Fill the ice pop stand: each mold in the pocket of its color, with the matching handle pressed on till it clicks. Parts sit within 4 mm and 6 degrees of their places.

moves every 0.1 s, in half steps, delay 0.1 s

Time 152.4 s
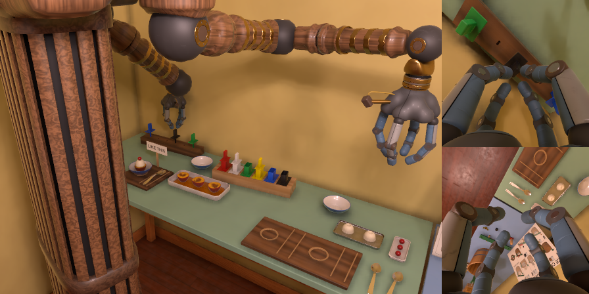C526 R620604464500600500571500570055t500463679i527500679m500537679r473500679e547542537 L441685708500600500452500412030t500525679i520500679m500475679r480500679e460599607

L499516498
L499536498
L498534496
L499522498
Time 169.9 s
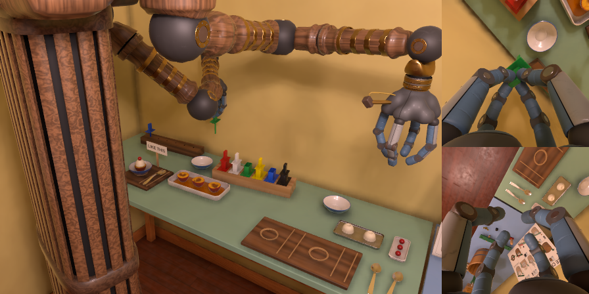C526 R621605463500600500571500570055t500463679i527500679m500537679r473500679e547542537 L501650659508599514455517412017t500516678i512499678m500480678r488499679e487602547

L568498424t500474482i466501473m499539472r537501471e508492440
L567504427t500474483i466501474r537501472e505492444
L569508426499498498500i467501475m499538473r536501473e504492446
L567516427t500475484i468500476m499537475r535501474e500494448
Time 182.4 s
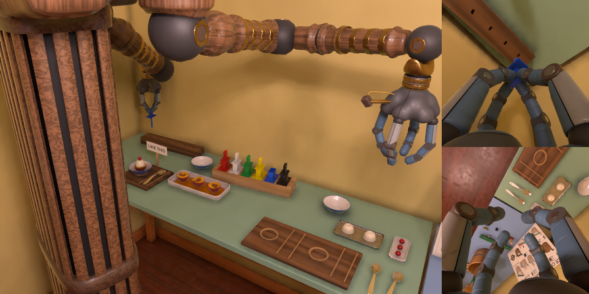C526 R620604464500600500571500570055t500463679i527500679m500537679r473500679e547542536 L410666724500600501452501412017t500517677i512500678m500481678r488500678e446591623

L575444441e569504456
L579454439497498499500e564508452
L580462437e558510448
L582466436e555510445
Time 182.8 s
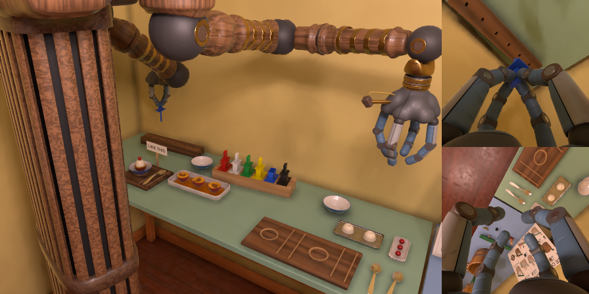C526 R620605464500600500571500570055t500463679i527500679m500537679r473500679e547542537 L427654711500600501453501412017t500517677i512500678m500481678r488500678e462594610

L582470436e552508444
L583474433496498502500e549508441
L585476434e545506440
L585480434e544502439
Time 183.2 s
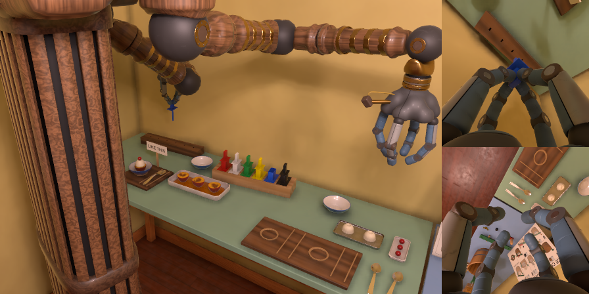C526 R620605464500600500571500570055t500463679i527500679m500537679r473500679e547542537 L445648697500600501454501411017t500517677i512500678m500481678r488500678e473596596

L585484434e559482439
L585486434497498499500e569466437
L587486434e568462435
L585488434e552474433
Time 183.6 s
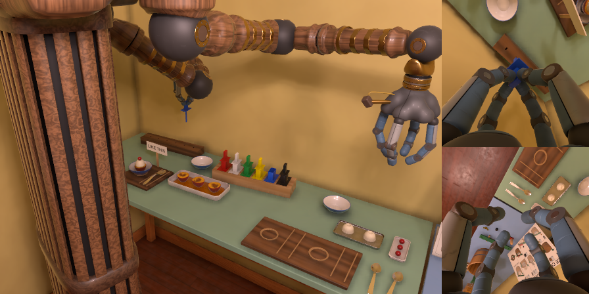C526 R620605464500600500571500570055t500463679i527500679m500537679r473500679e547542537 L464644683500600501454501411017t500517677i512500678m500481678r488500678e487592580

L585490434e535488433
L584494435e527494435
L582496436500498500500e523494436
L584496435e522492437
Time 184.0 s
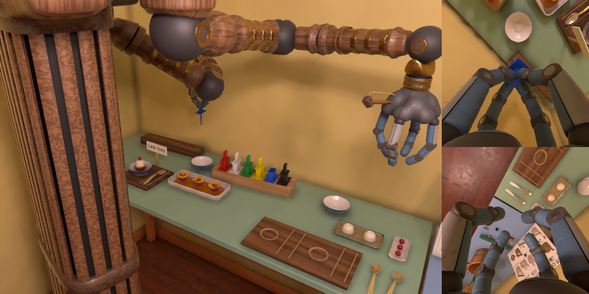C526 R621605464500600500571500570055t500463679i527500679m500537679r473500679e547542537 L484643669500600501455501411017t500517677i512500678m500481678r488500678e493590564

L584498435e519490442
L584502435t500470478e516490446
L584502435
L582504436497498499500
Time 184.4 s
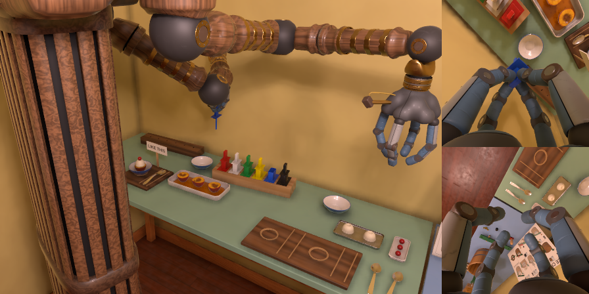C526 R621605463500600500571500570055t500463679i527500679m500537679r473500679e547542537 L503643654500600501455501411017t500517677i512500678m500481678r488500678e497589549

L582506436
L582508438e509486455
L581512438500500500500e510484457
L580514437e508486462
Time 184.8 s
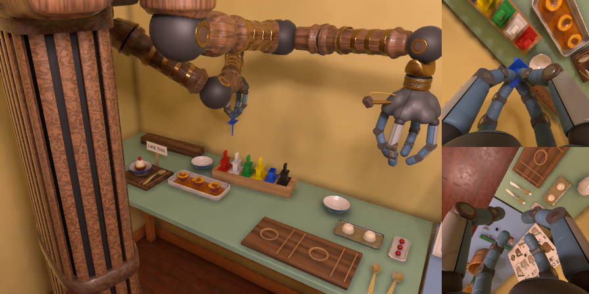C526 R621605463500600500571500570055t500463679i527500679m500537679r473500679e547542537 L522645640500600500456500410017t500517677i512500678m500481678r488500678e499587537

L580516437e506488467
L581520438499498498500e506486472
L579526439e503488477
L577530440e501492482
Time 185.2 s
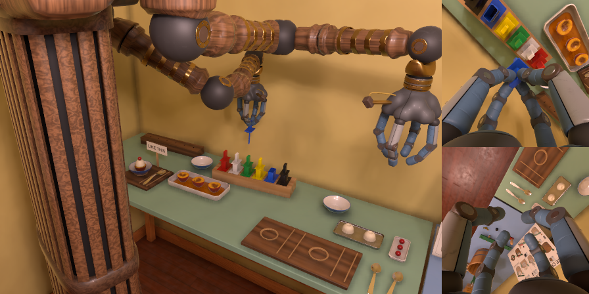C526 R621605463500600500571500570055t500463679i527500679m500537679r473500679e547542537 L541650626499600500457500410017t500517677i512500678m500481678r488500678e499584529

L574536443e502494488
L565542449
L552546459501498497500e494512507
L535548470
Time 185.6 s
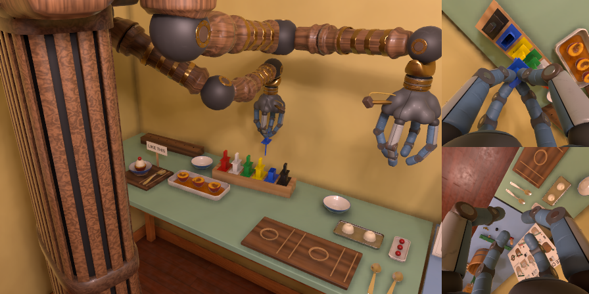C526 R621605463500600500571500570055t500463679i527500679m500537679r473500679e547542537 L558659614499600500458500409017t500517677i512500678m500481678r488500678e499585527

L519544483
L508534492
L501522497
L497510499
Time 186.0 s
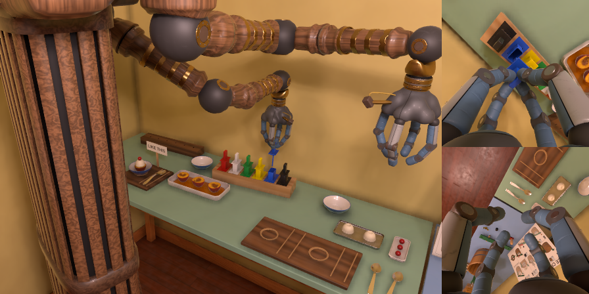C526 R621605463500600500571500570055t500463679i527500679m500537679r473500679e547542537 L562668610499600500458500409017t500517677i512500678m500481678r488500678e497587528

hold
hold
hold
hold
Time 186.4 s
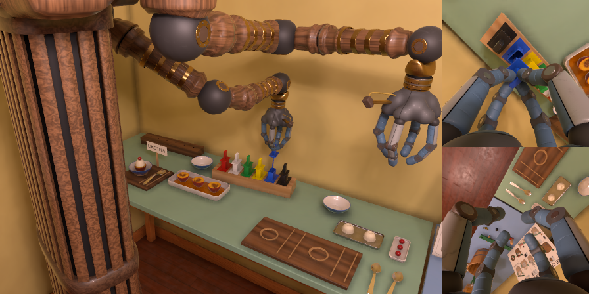C526 R621605463500600500571500570055t500463679i527500679m500537679r473500679e547542537 L563669610500600500458500409017t500517677i512500678m500481678r488500678e497588528

L494498502
L493498503
hold
L496498502
hold
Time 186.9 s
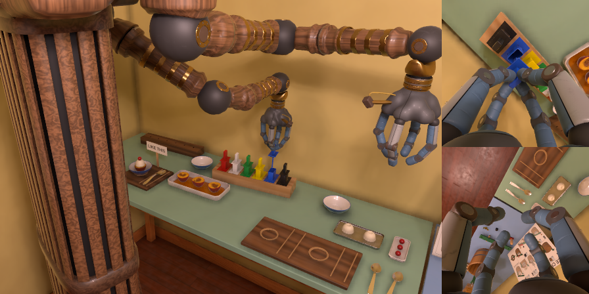C526 R621605463500600500571500570055t500463679i527500679m500537679r473500679e547542537 L562669611500600500458500409017t500517677i512500678m500481678r488500678e497588528

hold
L496520500
L496544500498498501500
L496564500
L498570501499500498500
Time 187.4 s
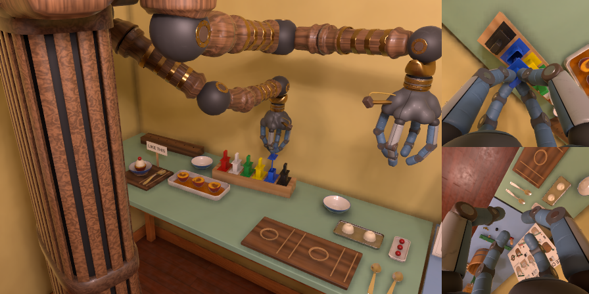C526 R621605463500600500571500570055t500463679i527500679m500537679r473500679e547542537 L562675610499600500459499409017t500517677i512500678m500481678r488500678e496590531

L496560500
L496540500e498504520
L497530499
L497530499
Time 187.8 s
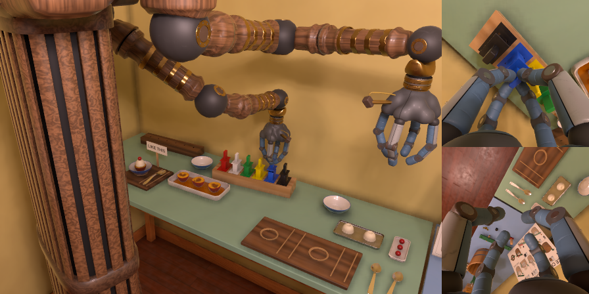C526 R621605464500600500571500570055t500463679i527500679m500537679r473500679e547542537 L562688611500600499459499409017t500517677i512500678m500481678r488500678e494593535

L494536500t500471479r544500460
L494544500t500470478r543500462
L494522500
L492500501
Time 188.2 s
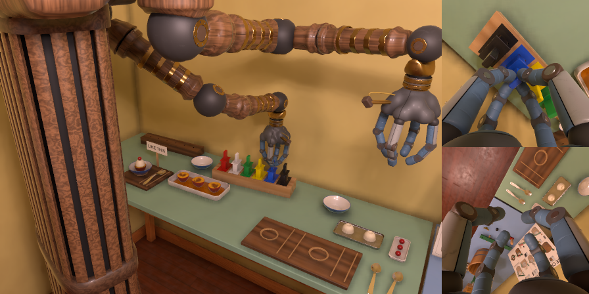C526 R620604463500600501571499570055t500463679i527500679m500537679r473500679e547542537 L562689610500600500459500409016t500517677i512500678m500481677r488500677e494593536

L494496502
hold
hold
hold
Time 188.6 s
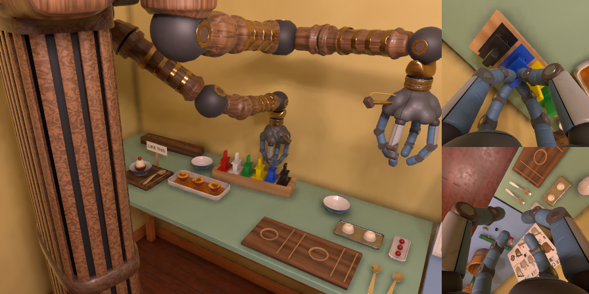C526 R621605464500600500571500570055t500463679i527500679m500537679r473500679e547542537 L562688611500600499459499409016t500517677i512500678m500481677r488500677e494593535

hold
hold
Lt500489492i476500482m500523484r523500483
Lt500511500i509500501m500492500r491500501
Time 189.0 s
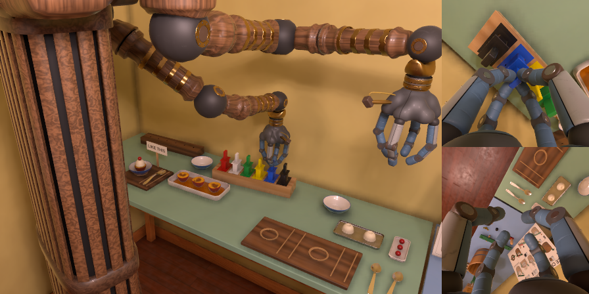C526 R621605463500600500571500570055t500463679i527500679m500537679r473500679e547542537 L562688611500600499459500409017t500517677i512500678m500481677r488500677e494594535

Lt500512498
Lt500514499i509498501m500491500r491498501
Lt500503501i507499501m500492501r493499501
Lt500496502i502500500m500499501r499500500
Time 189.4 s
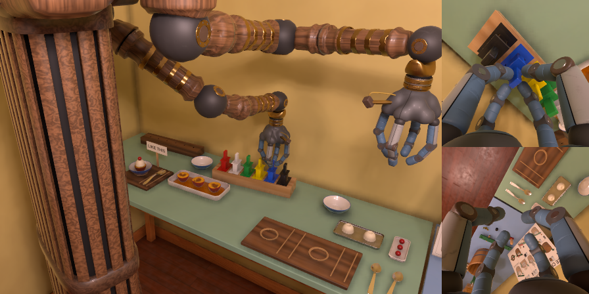C526 R621605463500600500571500570055t500463679i527500679m500537679r473500679e547542537 L562688611500600500459500409038t500531675i520500678m500473676r479500678e494594535

Lt500493503i499500501m500502502r502500501
hold
Li498500500m500503501
hold
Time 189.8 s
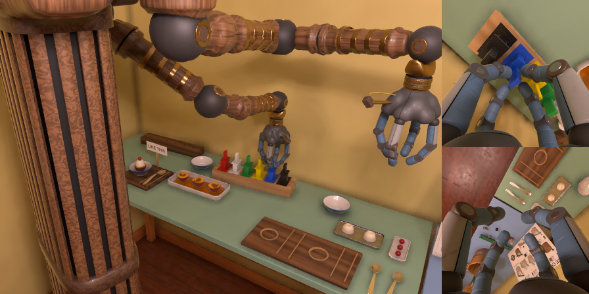C526 R621605463500600500571500570055t500463679i527500679m500537679r473500679e547542537 L562688611500600500459500409031t500525679i521500679m500474679r480500679e494594535

Li499500500
hold
L497494499
L497476499
L496456500e512482493
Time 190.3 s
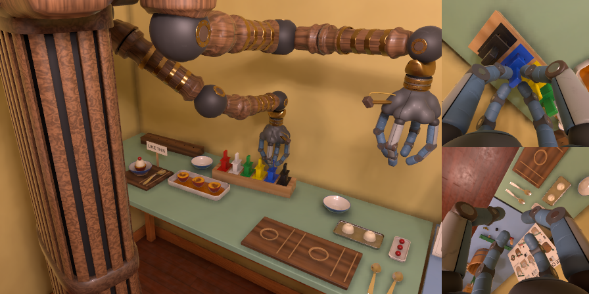C526 R621605463500600500571500570055t500463679i527500679m500537679r473500679e547542537 L562686610500600500459500409030t500525679i520500679m500475679r480500679e494593534

L492436497
L488422492
L476422478
L460432467
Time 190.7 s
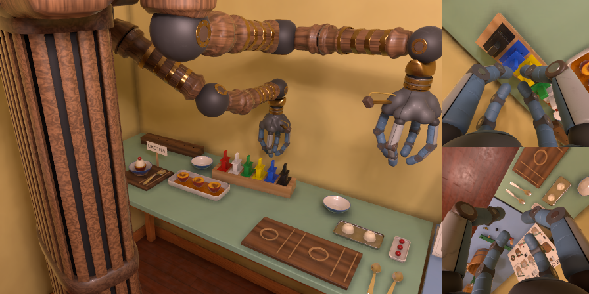C526 R621605463500600500571500570055t500463679i527500679m500537679r473500679e547542537 L560671608501600500459500409030t500525679i520500679m500475679r480500679e495590525

L453450459e490500446
L450468458e486502450
L460480467
L472490479
